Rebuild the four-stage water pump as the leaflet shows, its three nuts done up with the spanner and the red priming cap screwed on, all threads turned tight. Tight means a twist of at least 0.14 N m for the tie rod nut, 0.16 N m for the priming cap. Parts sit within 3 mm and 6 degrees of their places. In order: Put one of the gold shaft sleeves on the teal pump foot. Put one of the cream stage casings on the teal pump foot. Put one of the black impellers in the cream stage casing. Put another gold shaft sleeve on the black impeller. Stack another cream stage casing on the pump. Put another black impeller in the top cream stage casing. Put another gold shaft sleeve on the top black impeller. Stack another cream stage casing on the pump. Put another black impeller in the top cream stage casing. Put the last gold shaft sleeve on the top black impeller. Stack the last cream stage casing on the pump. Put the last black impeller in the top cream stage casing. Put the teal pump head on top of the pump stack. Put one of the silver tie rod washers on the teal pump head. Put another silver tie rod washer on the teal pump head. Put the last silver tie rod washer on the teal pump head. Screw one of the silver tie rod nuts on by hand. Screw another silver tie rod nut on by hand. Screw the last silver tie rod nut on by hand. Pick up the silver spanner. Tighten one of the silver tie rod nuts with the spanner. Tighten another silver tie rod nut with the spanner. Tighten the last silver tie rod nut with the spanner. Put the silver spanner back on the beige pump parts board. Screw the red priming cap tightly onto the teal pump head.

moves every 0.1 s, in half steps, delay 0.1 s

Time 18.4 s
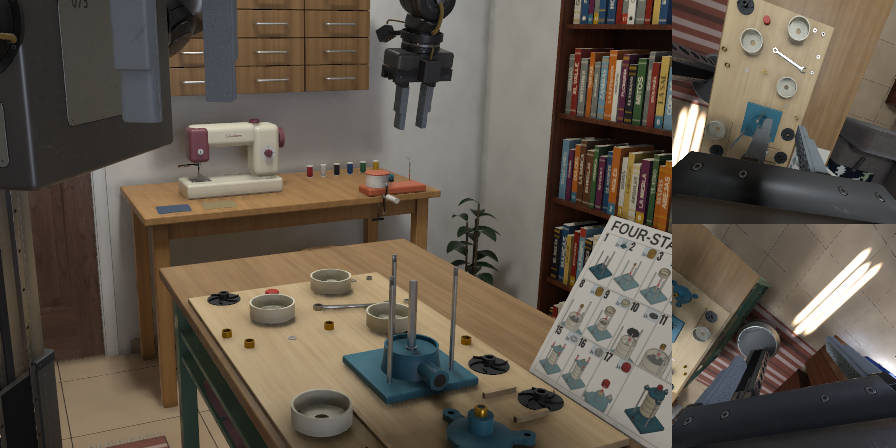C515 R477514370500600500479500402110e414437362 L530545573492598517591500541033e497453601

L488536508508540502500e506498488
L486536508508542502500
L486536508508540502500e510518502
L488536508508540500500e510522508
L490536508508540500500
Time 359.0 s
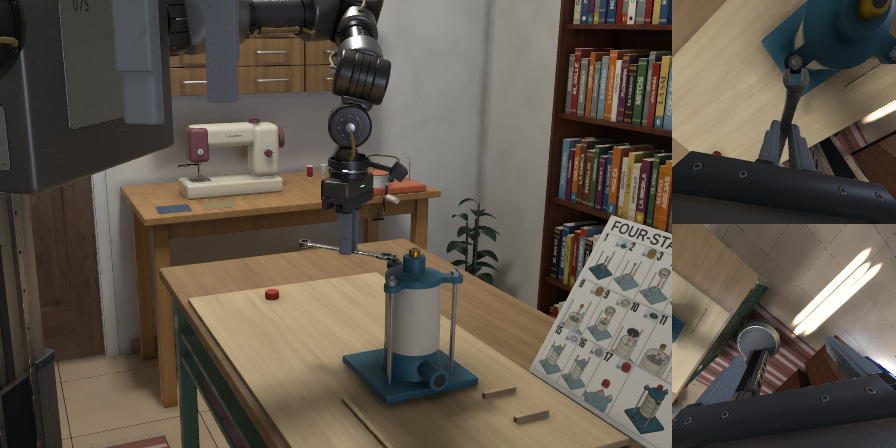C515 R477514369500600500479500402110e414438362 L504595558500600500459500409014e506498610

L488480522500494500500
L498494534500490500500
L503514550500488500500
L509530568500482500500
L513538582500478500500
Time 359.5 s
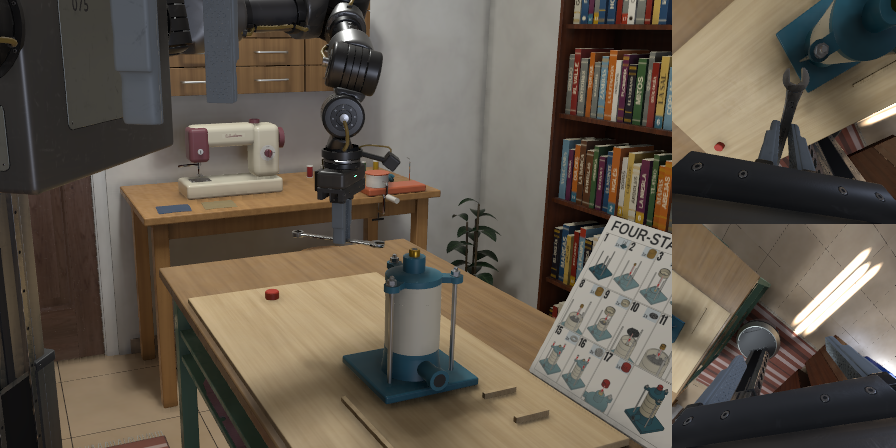C515 R477514369500600500479500402110e414438362 L502593566500600500466500406014e500497618

L515542588500476500500
L513544586500478500500
L511546576500480500500
L511550562500482498500
L509548546502484498500
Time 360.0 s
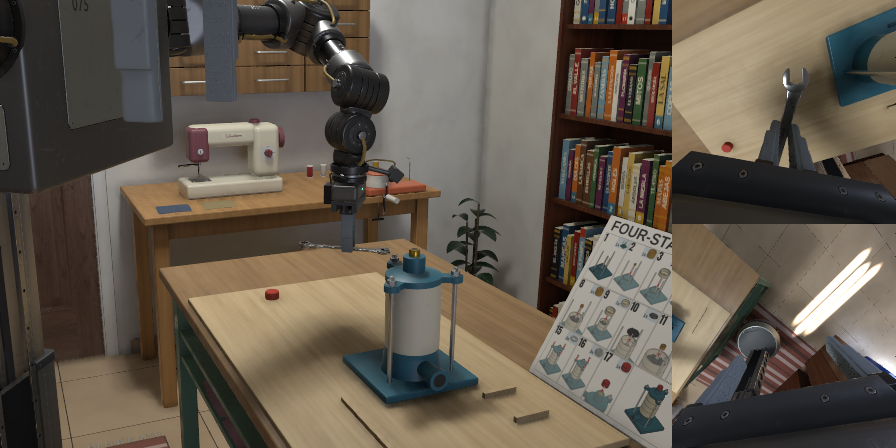C515 R477514370500600500479500402110e414438362 L505604587500600499484499401014e485503633

L507546538502486500500
L508544534500488500500
L508544532500490500500
L506544530500490498500e484524508
L506546530500490498500
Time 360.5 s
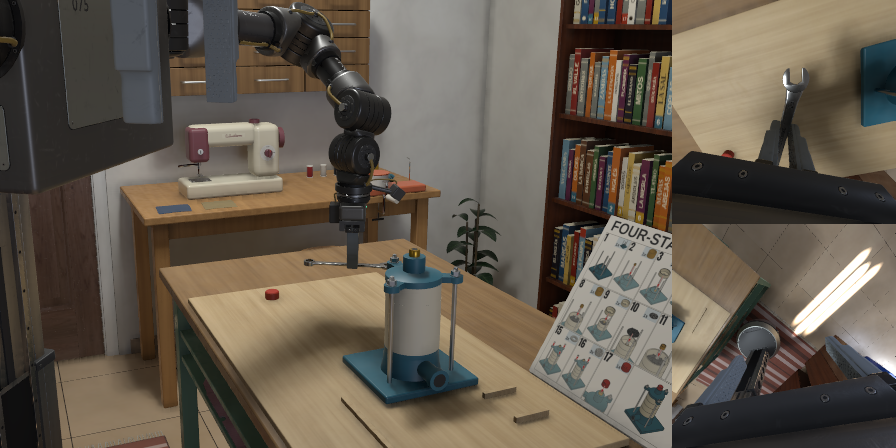C515 R477514370500600500479500402110e414438362 L507615596500600500495500400014e481508635

L504544532500488500500
L508544532500490500500
L508544530500490500500
L508544530500490498500
L508544530500490498500
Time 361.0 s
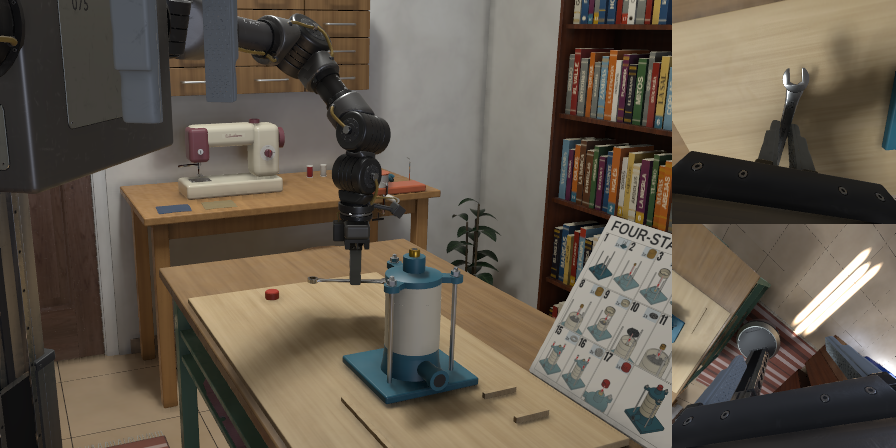C515 R477514369500600500479500402110e414438362 L509627604500600500505500400014e480514636

L506544532500490500500
L506544532500490500500
L506542530500490500500
L506536524500492500500
L506526518500494500500
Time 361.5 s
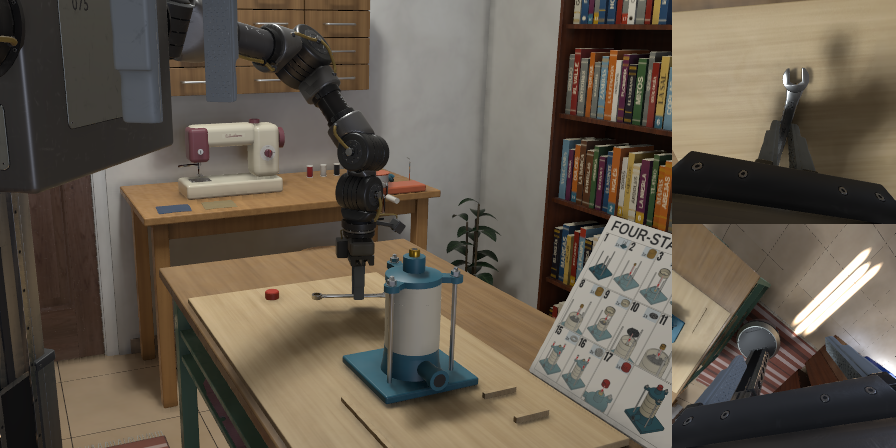C515 R477514370500600500479500402110e414438362 L510637611500600500513500401014e481518634

L502522510500496498500
L502520502
L498518500
L500512500500500500500
L500508500
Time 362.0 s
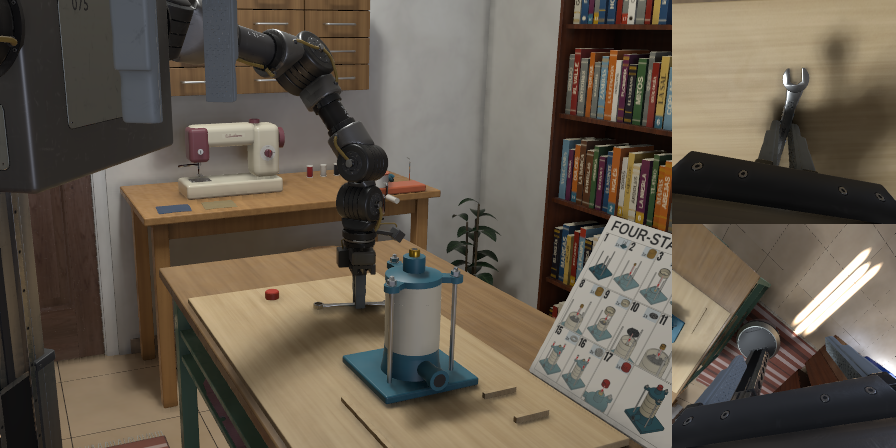C515 R477514370500600500479500402110e414438362 L511642613500600500515500401014e482522633

L500504500
hold
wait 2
L500502500500500500531
hold
hold
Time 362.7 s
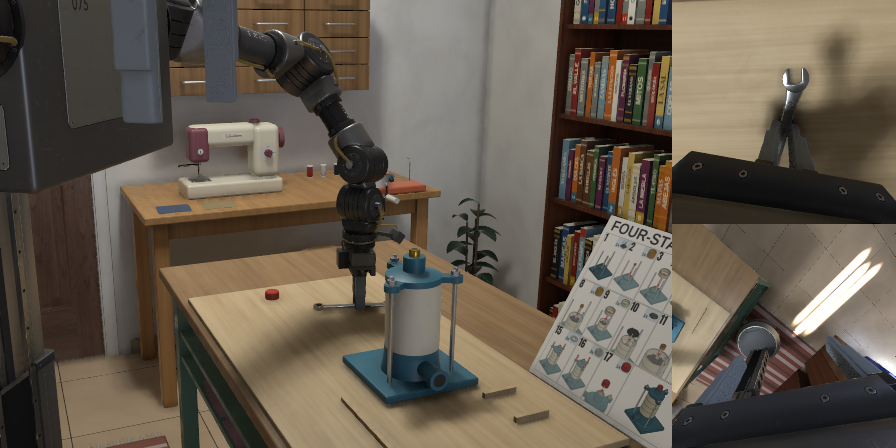C515 R477514370500600500479500402110e414438362 L511642613500600500515500401018e482522633

hold
hold
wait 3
L498500500
L494484502500498500500
L486468504500494500500
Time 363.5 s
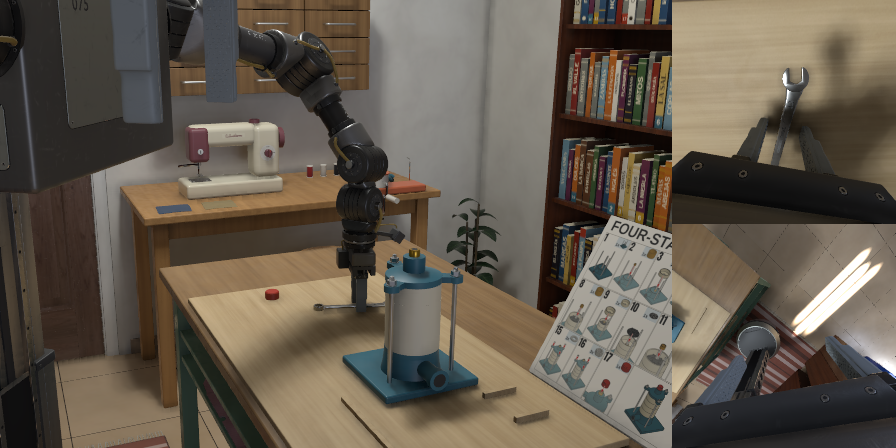C515 R477514370500600500479500402110e414438362 L511641613500600500515500401045e482522633

L466466510500488500500
L444476515500480500500
L418482525500472500500
L400480529500466500500
L390480532500462500500
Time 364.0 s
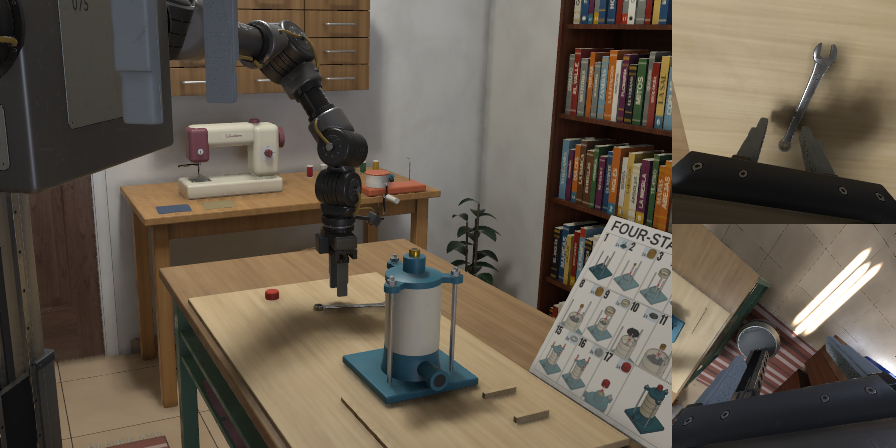C515 R477514369500600500479500402110e414438362 L498634617500600500531500405045e472516640

L388480530498460500500
L392480530498462500500
L400482529500464502500
L418492523500470502500
L442506515500478500500
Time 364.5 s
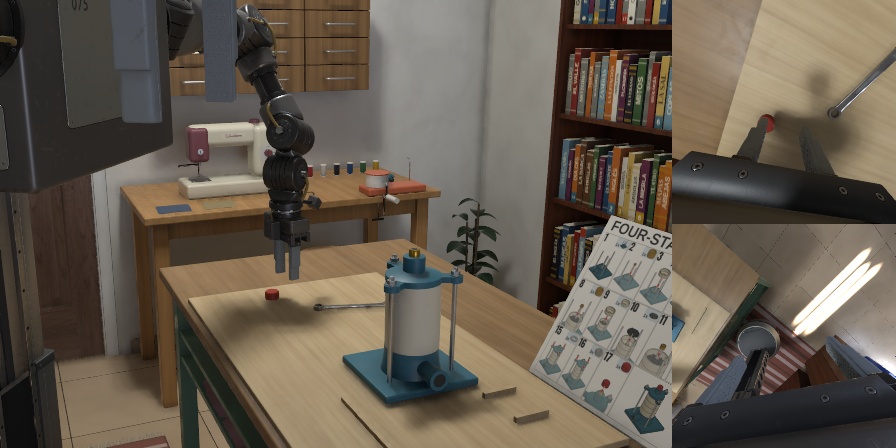C515 R477514370500600500479500402110e414438362 L471629624500600500560500420045e451508650

L466520512500486500500
L486526504
L498520500
L500510500
hold
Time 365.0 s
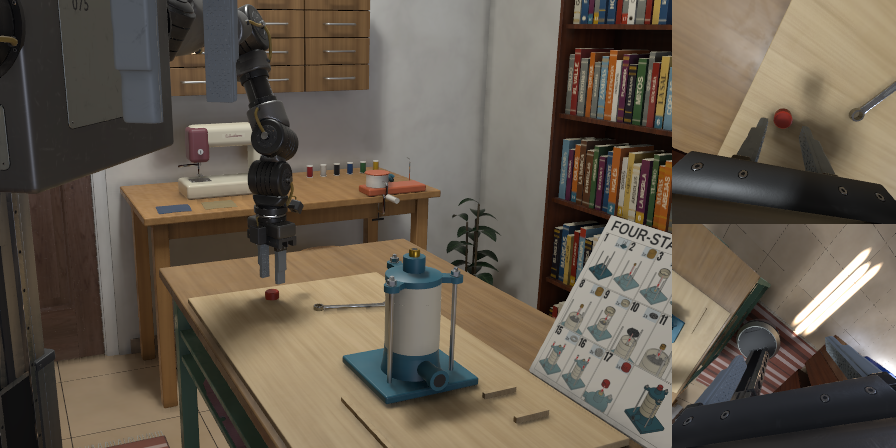C515 R477514370500600500479500402110e414438362 L465632626500600500566500425045e449508650

hold
L498516500
L498530500500498500500
L498542500
L500544500
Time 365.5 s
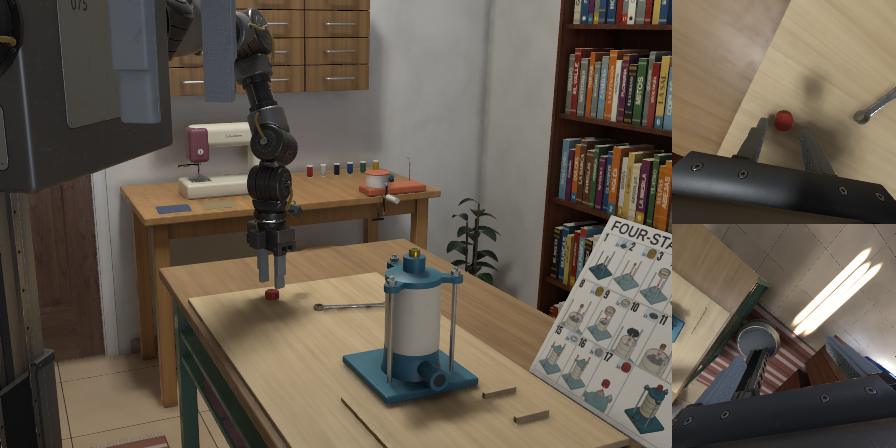C515 R477514369501600500479500402110e414438362 L465636626500600500567500426045e451510650

L500536500
L500522500
hold
L498506500
hold
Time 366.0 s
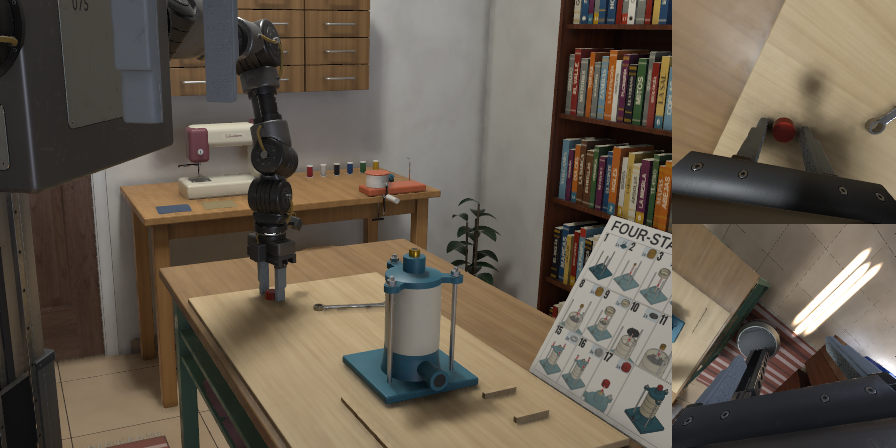C515 R477514370500600500479500402110e414438362 L465642626500600500567500426045e456514648

hold
hold
L500502500500500500483
hold
hold
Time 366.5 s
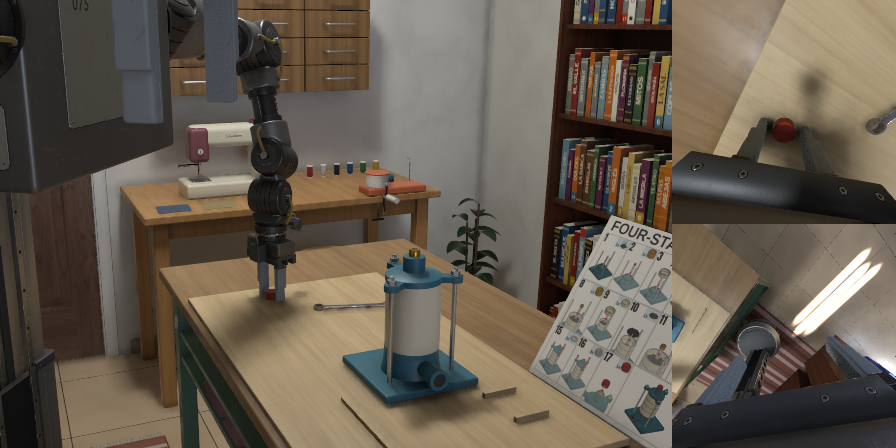C515 R477514370500600500479500402110e414438362 L465642626500600500567500426037e456515648

hold
L500502500500500500497
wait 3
L502492498
L504474496500498500500
L512462484500494500500
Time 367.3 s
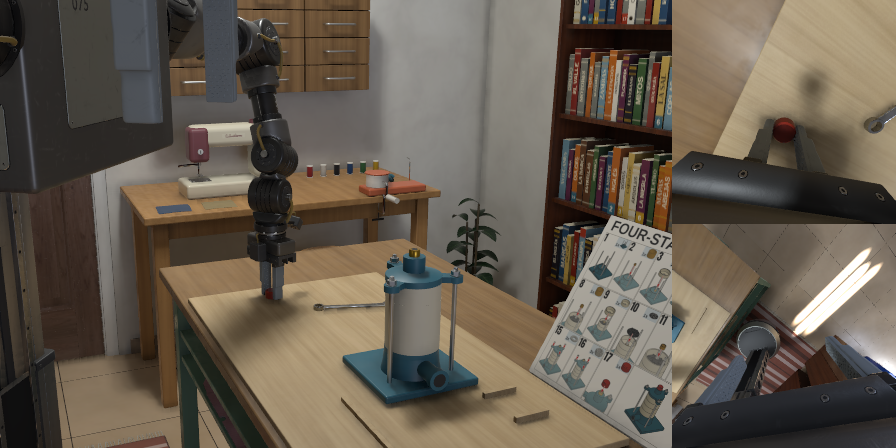C515 R477514370500600500479500402110e414438362 L465640626500600500567500426029e455514648

L522460468500488500500
L535460448500480500500
L547456435500474500500
L555454425500470500500
L559452421500468500500
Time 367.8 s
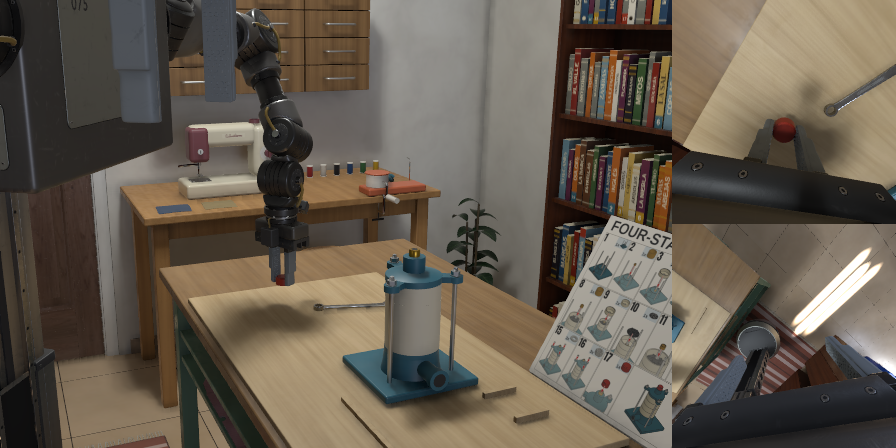C515 R477514370500600500479500402110e414438362 L473629615501600500578500437029e454510649

L559450419500468502500
L559450417500468502500
L559450417500468500500
L561450417500466500500
L561448417500466500500
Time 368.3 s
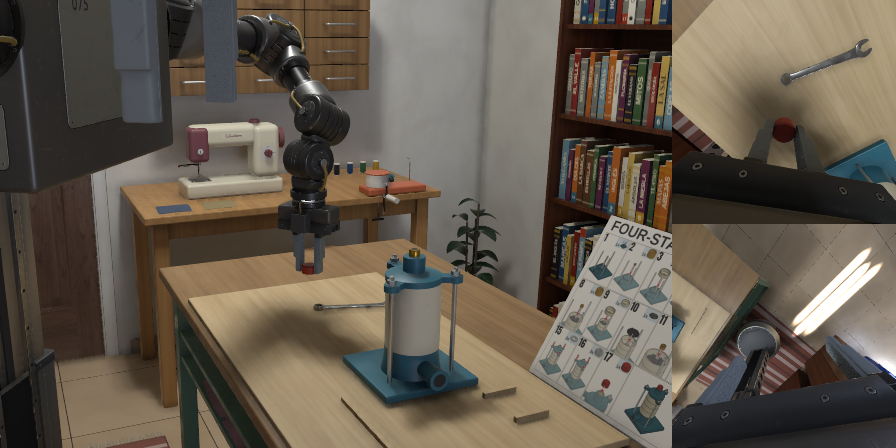C515 R477514370500600500479500402110e414438362 L488616594501600500592499461029e467513643

L559450419500466502500
L559450417500466502500
L559450417500468500500e587478435
L559450417500468500500e589452429
L557450419500468500500e585438421
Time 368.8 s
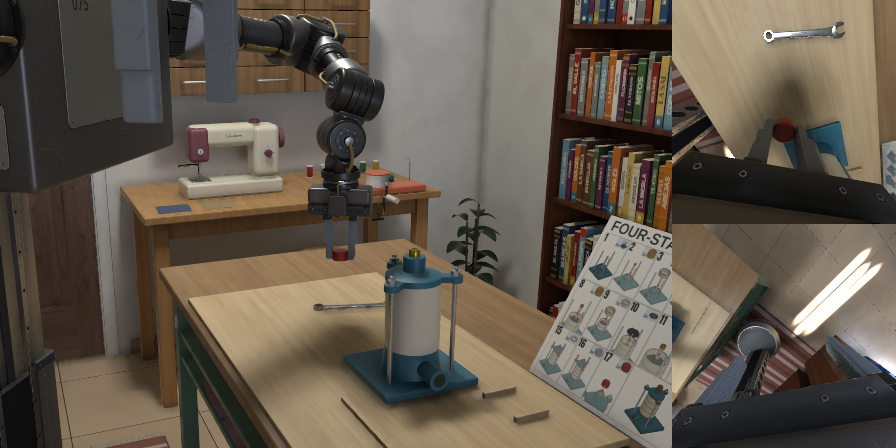C515 R477514370500600500479500402110e414438362 L504601572500600500600499491029e493510626

L559448419500466500500e577434419
L559448417500466500500e565438419
L559450417500468502500e559432415
L557450419500468502500e549436417
L559448421500468500500
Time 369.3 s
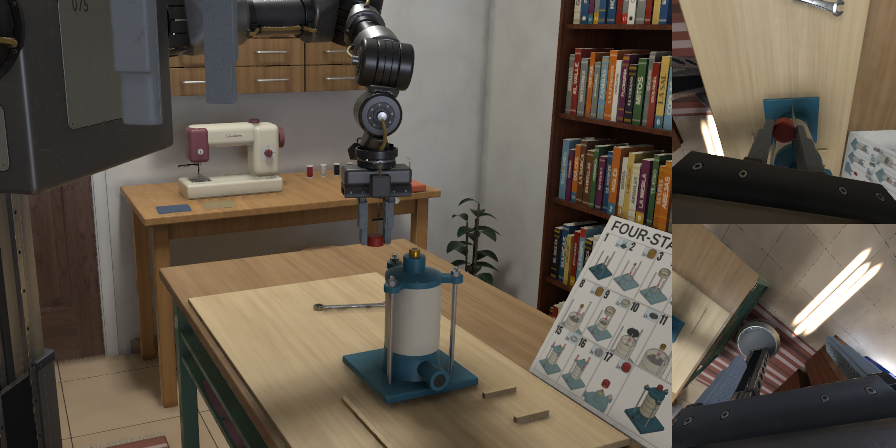C515 R477514369500600500479500402110e414438362 L517589553500600500599500517029e507498610

L553452423500470500500e533450422
L547460433500474500500e525446428
L537470449500480500500e517458442
L524488466498486498500e508478466
L512506482498492498500e504496484
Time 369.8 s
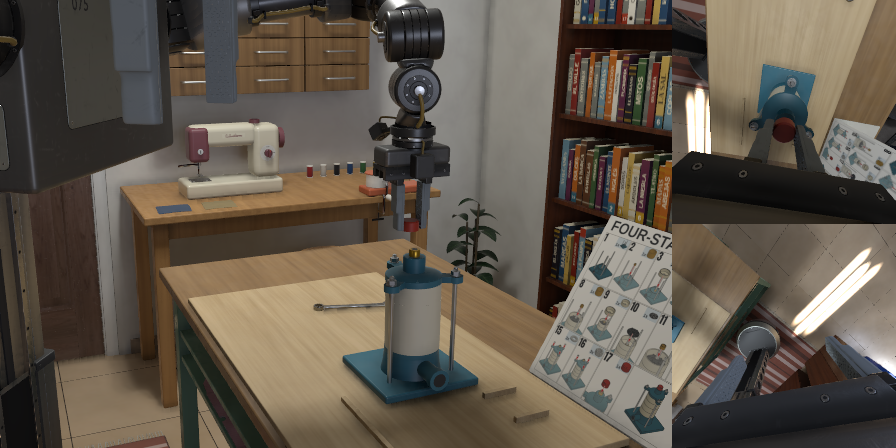C515 R477514369500600500479500402110e414438362 L529578537500600500592500539029e515486591

L506516494
hold
hold
hold
hold
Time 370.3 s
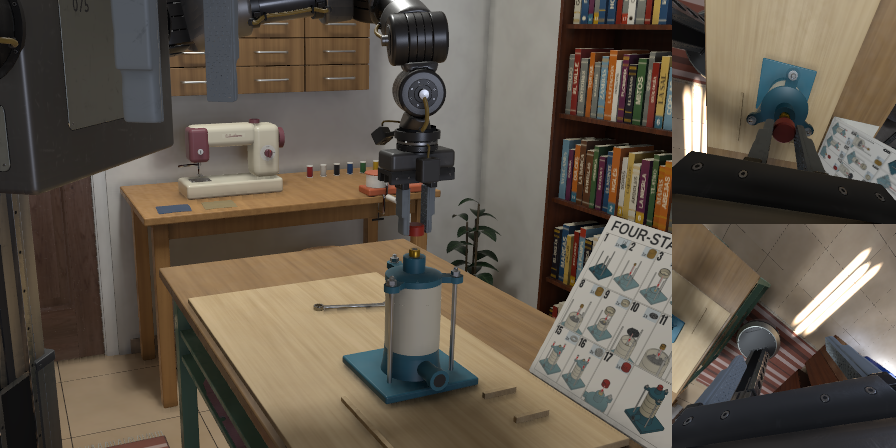C515 R477514370500600500479500402110e414438362 L531580535501600500591500541029e516487588

hold
L500516502
L502530502
L502534502
L502528500
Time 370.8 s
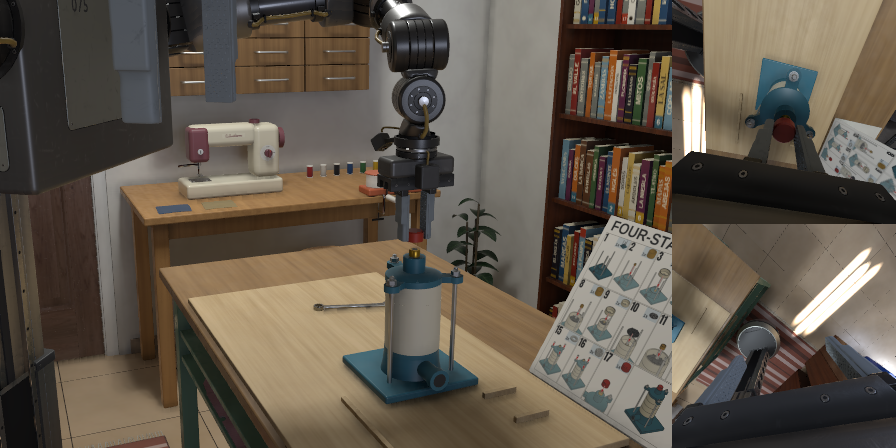C515 R477514370500600500479500402110e414438362 L530584535500600500591500541029e516489588

L500520498
L500514498500500500500
L500510500
hold
L500508500
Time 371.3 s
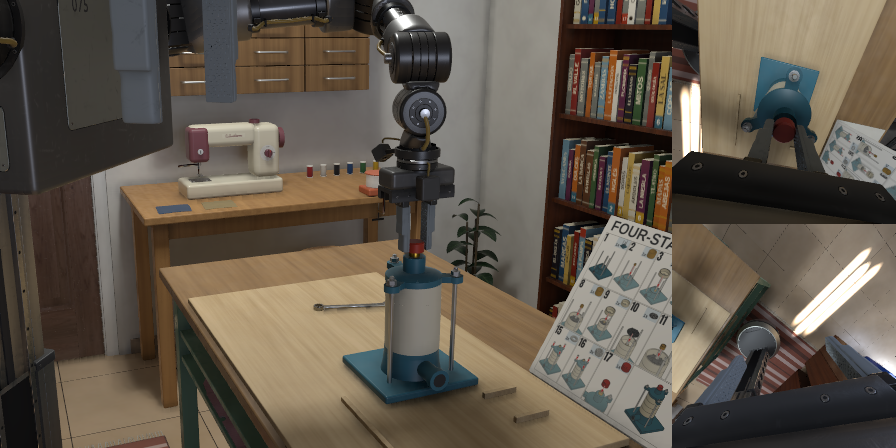C515 R477514369500600500479500402110e414438362 L531587535500600500591500541029e517492588

hold
hold
hold
L498504498500544500500
L498504498500588500500e500482492
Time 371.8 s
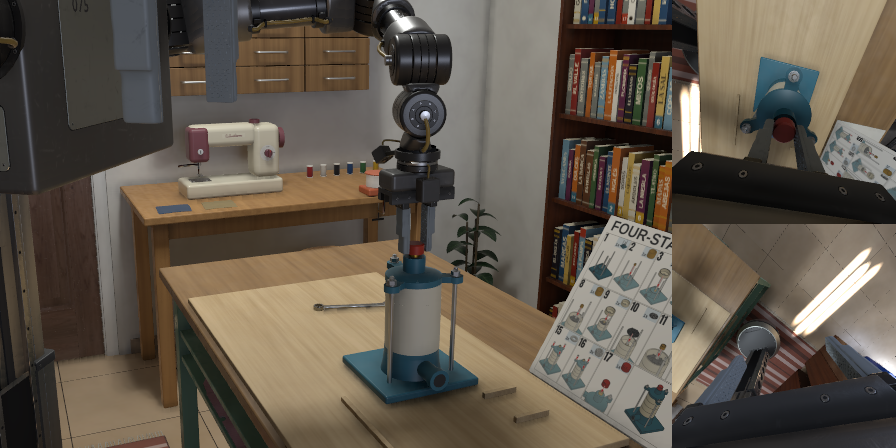C515 R477514370500600500479500402110e414438362 L531588535500600500595500532029e517492588

L498504498500612500500
L500504500500614500500
L500504500500616500500
L500504500500614500500e498476494
L500504498500616500500
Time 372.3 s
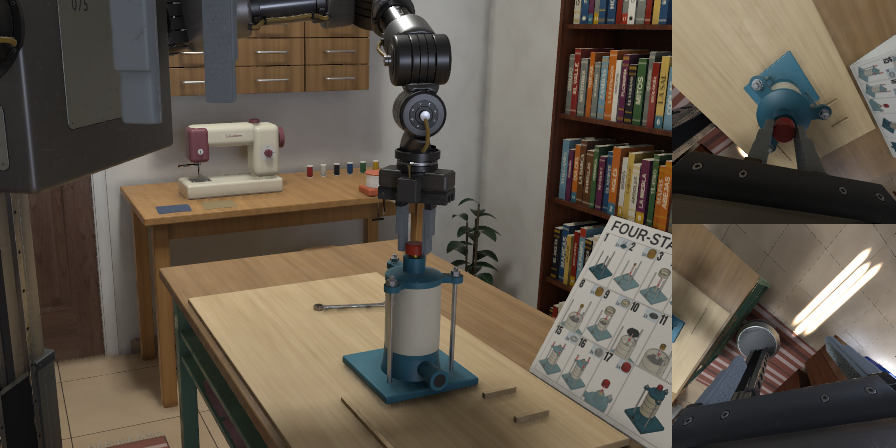C515 R477514369500600500479500402110e414438362 L531588535500600500585500448029e517490587

L500504498500614500500
L500504498500614500500
L500502498500616500500
L500502498500614500500e500494498
L500502498500614500500
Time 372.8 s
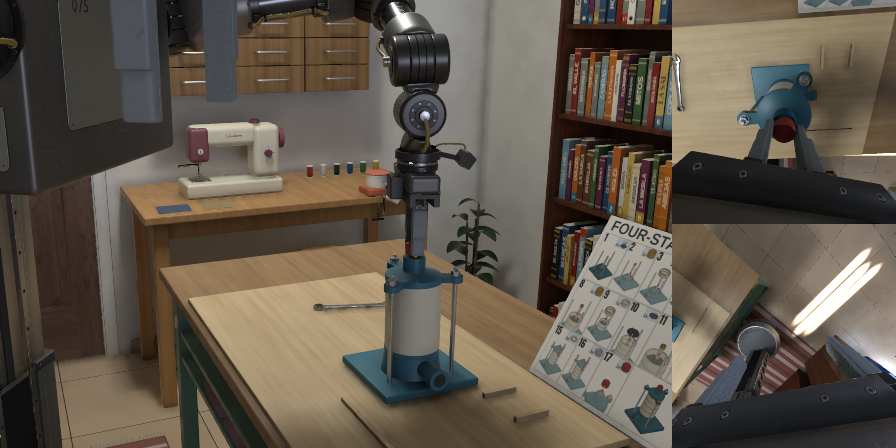C515 R477514370500600500479500402110e414438362 L531588535500600500503500400029e517486585

L500502498500614498500
L500502498500616498500
L500502498500614500500e498498504
L500502498500614500500
L500502498500614500500
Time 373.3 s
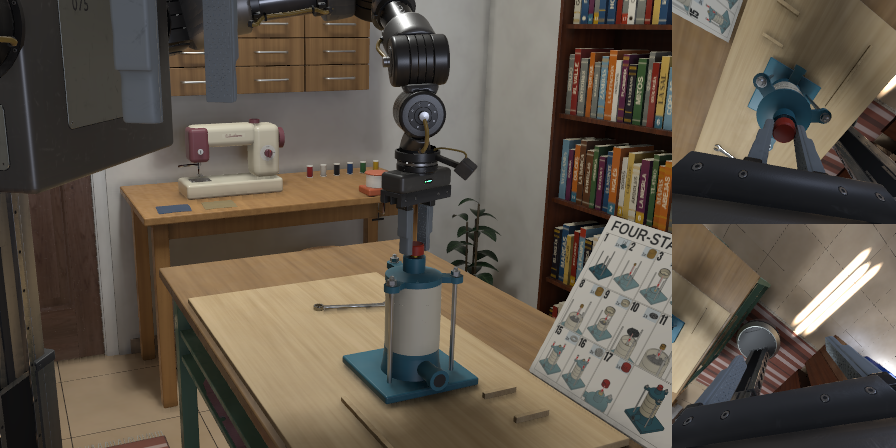C515 R477514370500600500479500402110e414438362 L531588535500600500418500442029e517486584

L500502498500614500500e498494504
L500502498500614500500
L500502498500614500500
L500502498500616500500
L498502498500616500500e500502504
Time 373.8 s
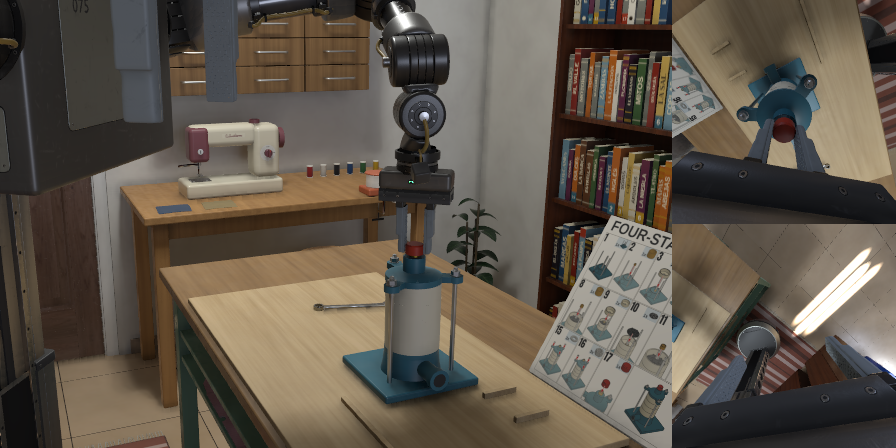C515 R477514370500600500479500402110e414438362 L531588535500600500411500546029e517485584

L498502498500614500500
L498502498500608500500
L498502498500570500500
L498502498500528502500
hold
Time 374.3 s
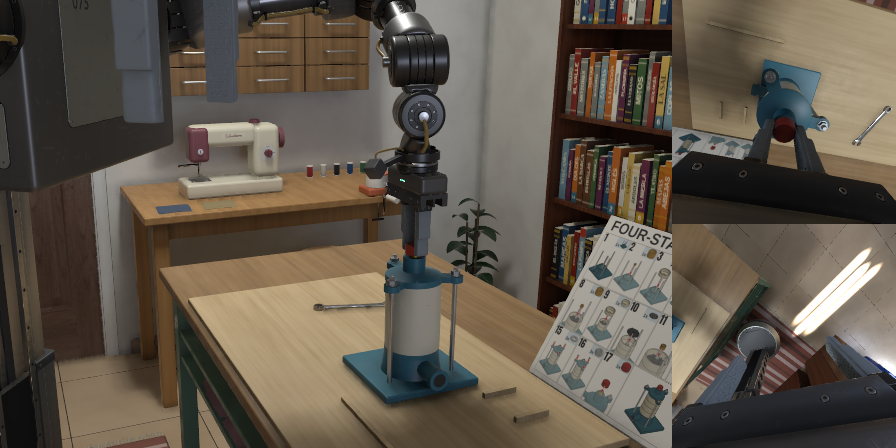C515 R477514370500600500479500402110e414438362 L531588535500600500462500593029e517486584

hold
L498502498500500500509
hold
hold
hold
L500502500500490500500
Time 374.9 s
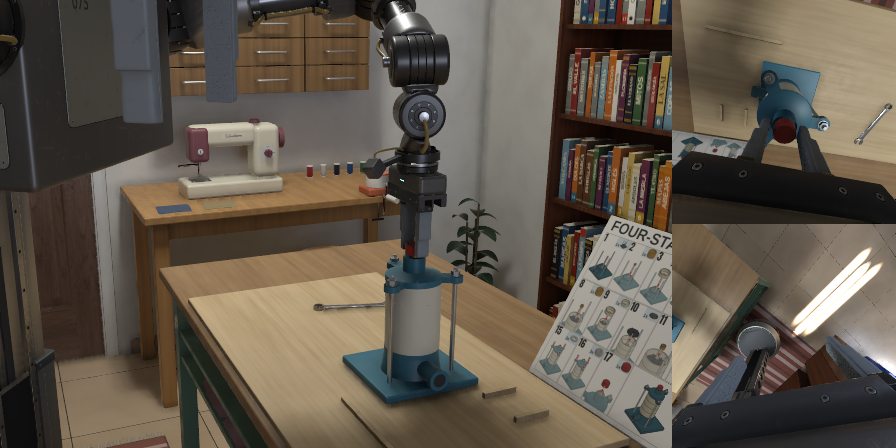C515 R477514369500600500479500402110e414438362 L531588535500600500463500593038e517486584

L502502502500454500500
L502502502500412500500
L500502502500388500500
L498502500500382500500e498506508
L500502500500384500500
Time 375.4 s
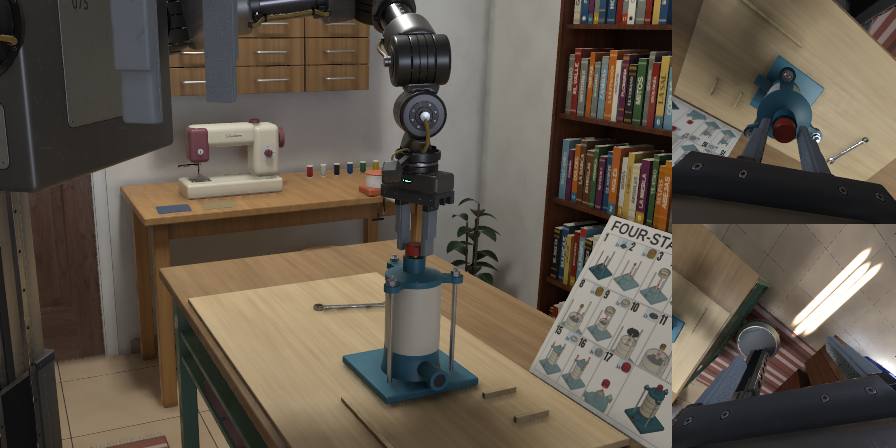C515 R477514370500600500479500402110e414438362 L531588535500600500423500563038e517488585

L500502500500382500500
L500502500500382500500
L500502500500382500500e498502508
L500502500500382500500
L500502500500382500500
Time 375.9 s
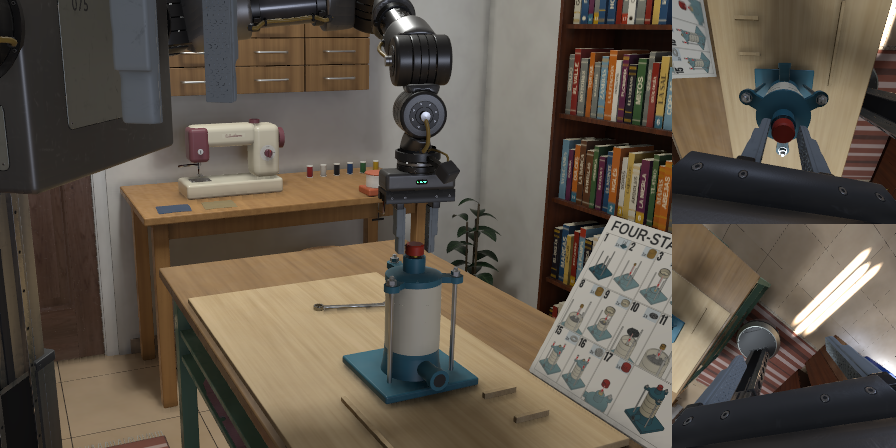C515 R477514369500600500479500402110e414438362 L531588535500600500405500468038e517491587

L500502500500384500500
L500502500500384500500
L500502500500382500500e500502502
L500502500500382500500
L500502500500382500500
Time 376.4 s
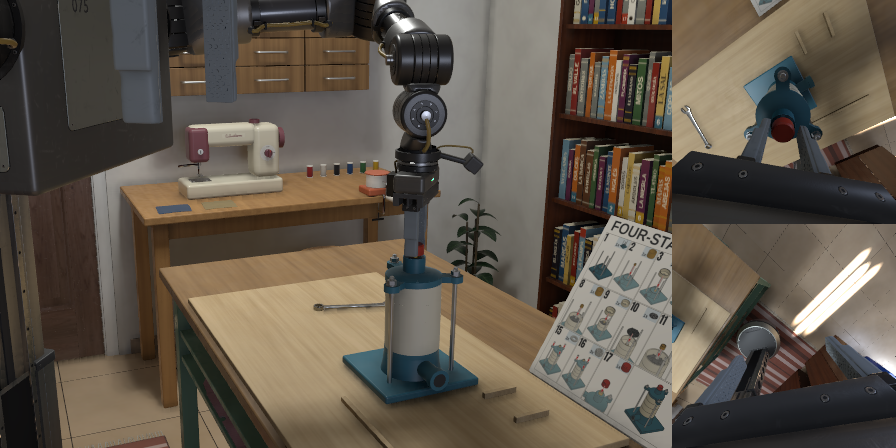C515 R477514369500600500479500402110e414438362 L531588535500600500477500403038e517495588

L498504500500382500500e498496502
L500502500500382500500e498484498
L500502500500382500500
L500500500500382500500
L498502502500382502500e500490498
